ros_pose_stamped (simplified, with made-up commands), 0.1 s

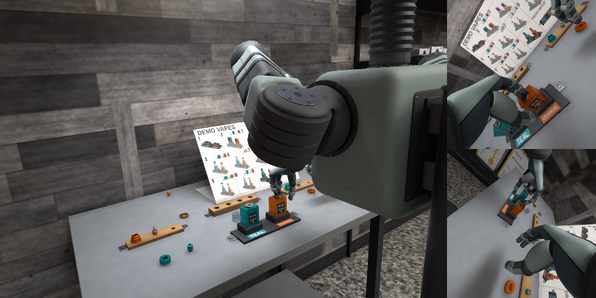R 413 -249 112, 0 0 -100, 27 96 0, 40, tips 13 13 105, 20 66 106, 5 66 106, -8 34 55. L 378 -52 100, 1 0 -100, -100 -3 -1, 40, tips 13 -13 105, 20 -66 105, 5 -66 105, -8 -34 55. Base. Camera -240 497 451, 85 -48 -24, -50 -86 -7
right_pose: {position: {x: 0.4133, y: -0.2494, z: 0.1125}, orientation: {x: -0.134, y: -0.991, z: 0.000, w: 0.000}}
right_gripper: {position: 0.0402}
right_thumb: {thumb_x: 0.0126, thumb_y: 0.0128, thumb_z: 0.1045}
right_index: {index_x: 0.0199, index_y: 0.0657, index_z: 0.1057}
right_middle: {middle_x: 0.0051, middle_y: 0.0656, middle_z: 0.1056}
right_ring: {ring_x: -0.0082, ring_y: 0.0339, ring_z: 0.0553}
left_pose: {position: {x: 0.3778, y: -0.0518, z: 0.1002}, orientation: {x: -0.718, y: 0.696, z: -0.001, w: 0.003}}
left_gripper: {position: 0.0400}
left_thumb: {thumb_x: 0.0128, thumb_y: -0.0131, thumb_z: 0.1046}
left_index: {index_x: 0.0195, index_y: -0.0657, index_z: 0.1054}
left_middle: {middle_x: 0.0052, middle_y: -0.0657, middle_z: 0.1053}
left_ring: {ring_x: -0.0083, ring_y: -0.0335, ring_z: 0.0552}
base: {forward: 0.0000, left: 0.0000, turn_left: 0.000}

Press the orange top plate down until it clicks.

right_pose: {position: {x: 0.4134, y: -0.2493, z: 0.1130}, orientation: {x: -0.134, y: -0.991, z: 0.000, w: 0.000}}
right_gripper: {position: 0.0403}
right_thumb: {thumb_x: 0.0129, thumb_y: 0.0128, thumb_z: 0.1045}
right_index: {index_x: 0.0200, index_y: 0.0655, index_z: 0.1057}
right_middle: {middle_x: 0.0051, middle_y: 0.0661, middle_z: 0.1059}
right_ring: {ring_x: -0.0082, ring_y: 0.0339, ring_z: 0.0554}
left_pose: {position: {x: 0.3781, y: -0.0511, z: 0.1134}, orientation: {x: -0.718, y: 0.696, z: 0.002, w: 0.000}}
left_gripper: {position: 0.0404}
left_thumb: {thumb_x: 0.0128, thumb_y: -0.0124, thumb_z: 0.1046}
left_index: {index_x: 0.0193, index_y: -0.0655, index_z: 0.1055}
left_middle: {middle_x: 0.0051, middle_y: -0.0670, middle_z: 0.1055}
left_ring: {ring_x: -0.0083, ring_y: -0.0335, ring_z: 0.0553}
base: {forward: 0.0001, left: 0.0000, turn_left: 0.000}
